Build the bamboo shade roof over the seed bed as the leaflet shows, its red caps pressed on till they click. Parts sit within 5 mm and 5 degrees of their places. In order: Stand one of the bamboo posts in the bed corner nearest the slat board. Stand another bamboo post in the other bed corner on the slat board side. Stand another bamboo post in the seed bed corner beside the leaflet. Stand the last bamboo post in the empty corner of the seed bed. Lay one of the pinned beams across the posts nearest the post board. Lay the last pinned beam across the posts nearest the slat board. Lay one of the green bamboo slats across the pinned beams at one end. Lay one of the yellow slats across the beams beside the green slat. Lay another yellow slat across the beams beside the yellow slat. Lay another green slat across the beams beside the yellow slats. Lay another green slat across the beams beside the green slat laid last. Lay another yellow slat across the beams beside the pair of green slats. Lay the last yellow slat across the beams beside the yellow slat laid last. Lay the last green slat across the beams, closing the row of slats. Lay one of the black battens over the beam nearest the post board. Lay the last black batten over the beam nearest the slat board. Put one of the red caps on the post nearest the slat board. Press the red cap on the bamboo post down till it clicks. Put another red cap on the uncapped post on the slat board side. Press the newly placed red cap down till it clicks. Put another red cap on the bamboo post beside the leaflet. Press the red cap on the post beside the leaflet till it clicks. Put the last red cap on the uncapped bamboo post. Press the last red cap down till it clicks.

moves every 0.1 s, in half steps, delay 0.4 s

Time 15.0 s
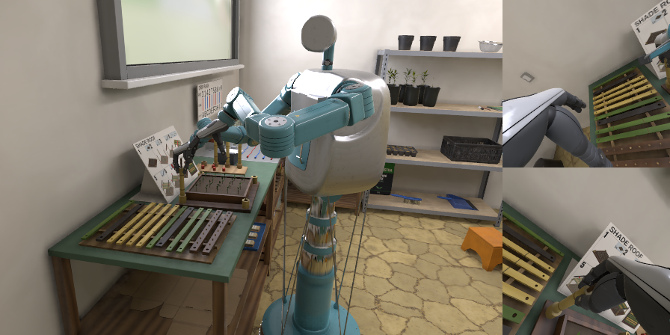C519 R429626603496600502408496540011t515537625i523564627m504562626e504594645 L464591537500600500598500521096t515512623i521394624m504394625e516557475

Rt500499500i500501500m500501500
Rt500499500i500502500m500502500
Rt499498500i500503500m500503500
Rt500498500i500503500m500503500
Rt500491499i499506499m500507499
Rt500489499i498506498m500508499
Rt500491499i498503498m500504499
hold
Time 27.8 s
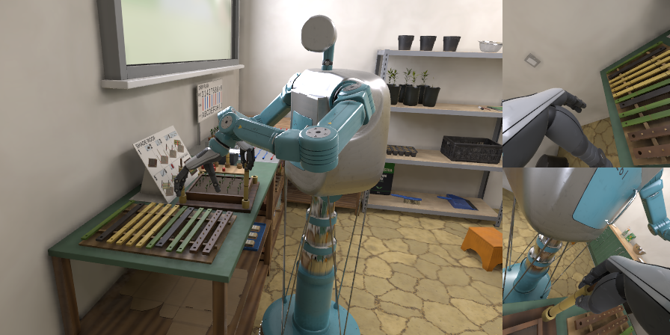C519 R497617594504600499560496420012t514536625i522564627m504562626e513591670 L461605497500600500598500521096t515512623i521394624m504394625e539558453

R500510500
R500512500
R500512500
R500512500
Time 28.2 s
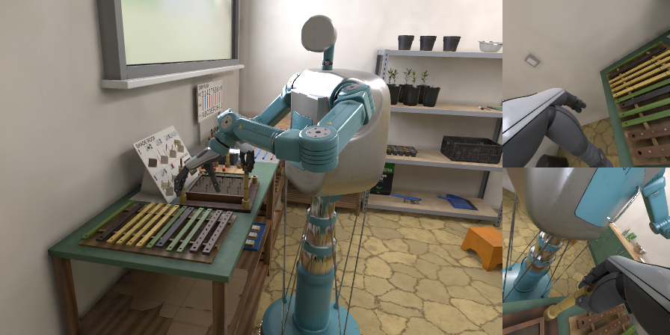C519 R497620595504600499560497420012t514536625i522564627m504562626e514591670 L461605497500600500598500521096t515512623i521394624m504394625e539558453

R500512500
R500512500
R500512500
R500512500
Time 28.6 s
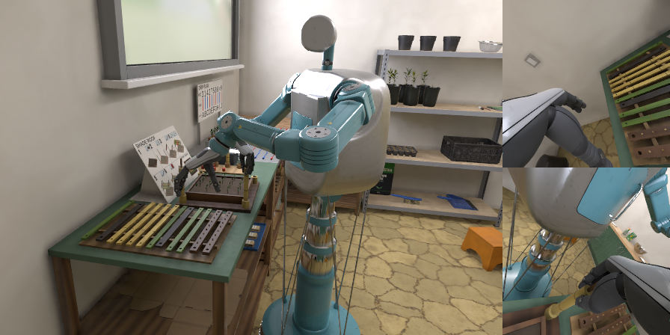C519 R497622595504600499560496420012t514536625i522564627m504562626e515592670 L461605497500600500598500521096t515512623i521394624m504394625e539558453

R500510500
R500510500
hold
R500504500
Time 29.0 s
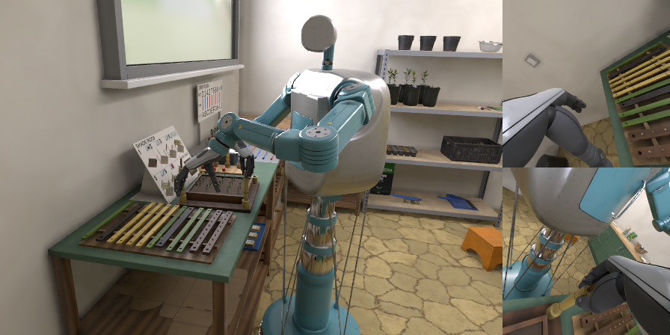C519 R497624595504600499560497420012t514536625i522564627m504562626e516592670 L461605497500600500598500521096t515512623i521394624m504394625e539558453

hold
R500502500
hold
hold
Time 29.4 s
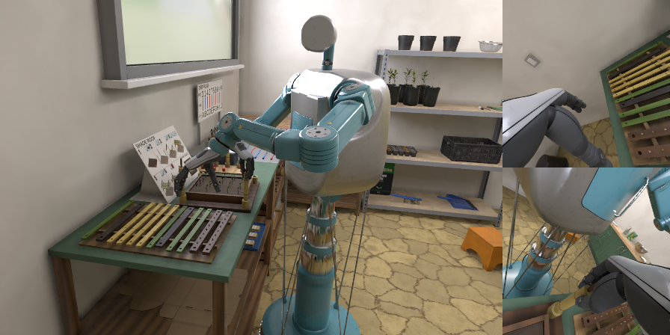C519 R497627595504600499560496420012t514536625i522564627m504562626e516593670 L461605497500600500598500521096t515512623i521394624m504394625e539558453

Rt500504499i500496499m500497499
Rt500501500i500499500m500499500
Rt500499500i500501500m500501500
Rt500499500i500502500m500502500
Rt500498500i500503500m500503500
Rt500498500i500503500m500503500
Rt500492499i499505499m500507499
Rt501490499i499505498m500508499
Ri499503499m500505500
Rm500501500
hold
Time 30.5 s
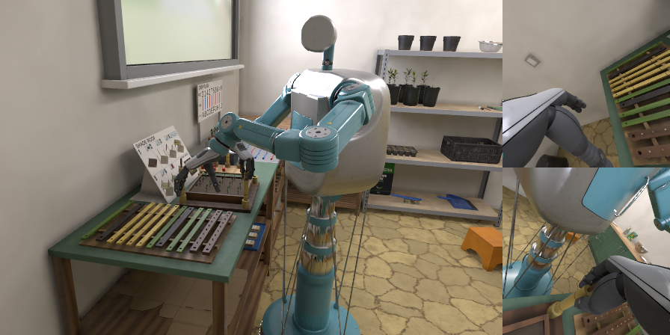C519 R497627595504600499560496420018t514533625i523567627m504565626e516593670 L461605497500600500598500521096t515512623i521394624m504394625e539558453

Ri500499500
R500488500
R500464500
R500438500
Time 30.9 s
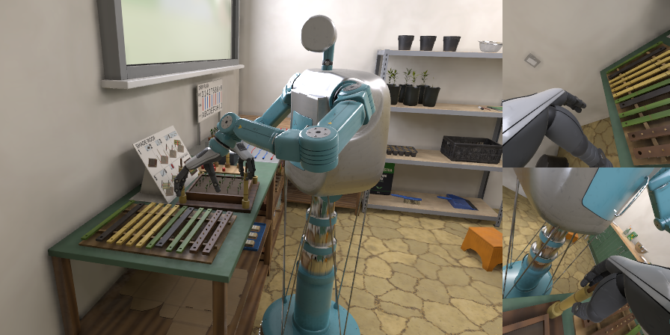C519 R497627595504600499560496420033t515524624i522571626m504572625e516593670 L461605497500600500598500521096t515512623i521394624m504394625e539558453

R501418498
R498410508499504497500e472480500
R490410529501514498500e483472520
R482422559500526500500e505462551
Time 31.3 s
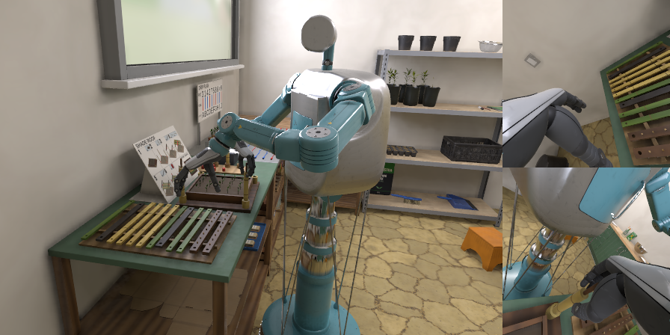C519 R497622595504600499560496420033t515523624i522571626m504571625e515592670 L461605497500600500598500521096t515512623i521394624m504394625e539558453

R474438589500540500500e535450583
R469450609501550498500
R468456615503554499500
R470458615503554499500e583426588
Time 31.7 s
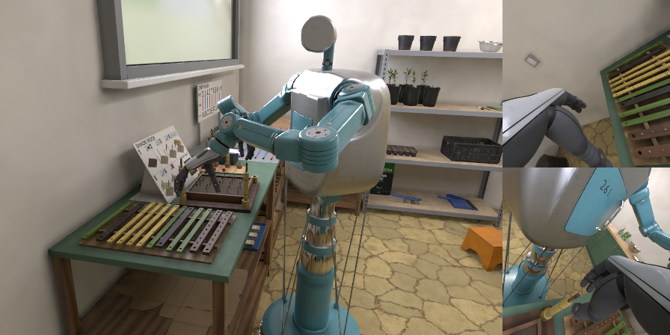C519 R496604598504600499554497416033t515523624i522571626m504571625e510587671 L461605497500600500598500521096t515512623i521394624m504394625e539558452

R471458613502552501500e585442565
R473460614502550501500e577478538
R475462618502552501500e566512513
R480466625503554499500e557532498
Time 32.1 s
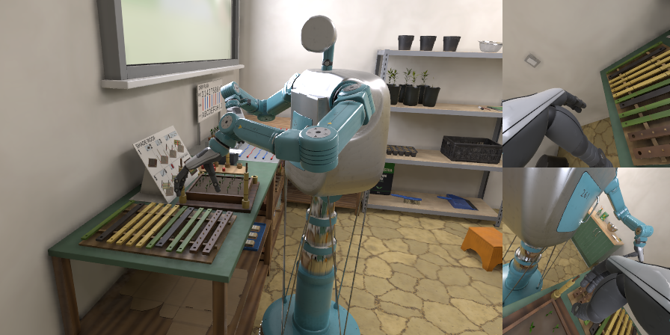C519 R489593621504600498521497402033t515523624i522571626m504571625e521575690 L461605497500600500598500521096t515512623i521394624m504394625e539558452

R490472633503554499500e551534492
R502486635503550499500e558522497
R515510634503546499500e571508502
R512530630504542500500e567506500
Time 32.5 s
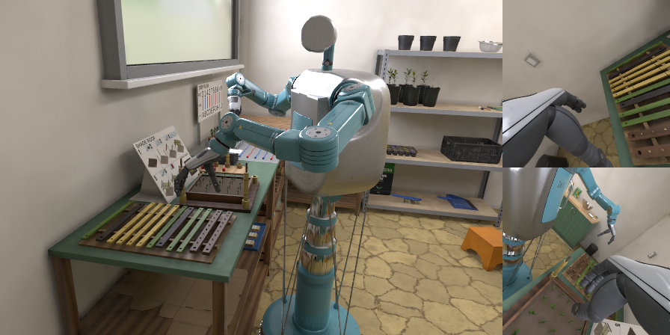C519 R484586641502600497489497401032t515523624i522571626m504571625e537569700 L461605497500600500598500521096t515512623i521394624m504394625e539558452

R490540628504544500500e541508496
R465544628503548499500e513502498
R448546625503552499500
R441546621503552499500
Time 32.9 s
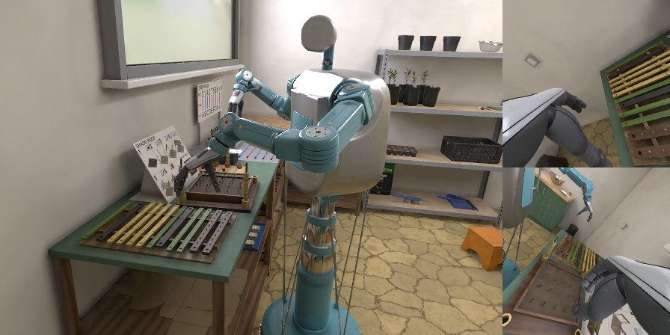C519 R485584672501600497451498413032t515523624i522571626m504571625e550574699 L461605497500600500598500521096t515512623i521394624m504394625e539558453

R436544618504552500500
R431544615504552500500
R427544613504552500500
R428544608503550499500
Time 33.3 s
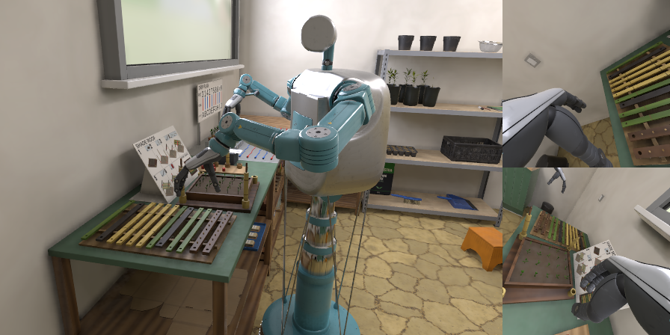C519 R477592698501600497424499435032t515523624i522571626m504571625e554574699 L461605497500600500598500521096t515512623i521394624m504394625e539558453

R434544598502546501500
R447540578503536502500
R470532547504522500500
R486522520
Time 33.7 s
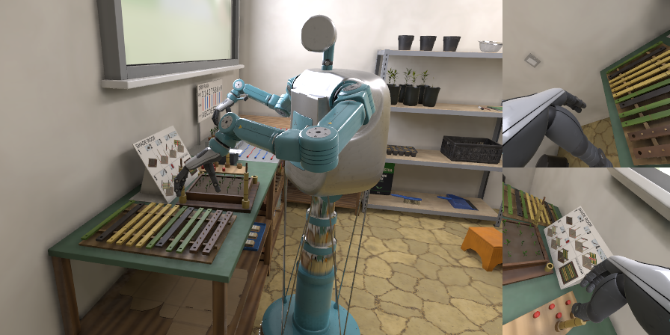C519 R464599719501600499408500462032t515523624i522571626m504571625e546569701 L461605497500600500598500521096t515512623i521394624m504394625e539558453

R495516504
hold
R500506500
hold
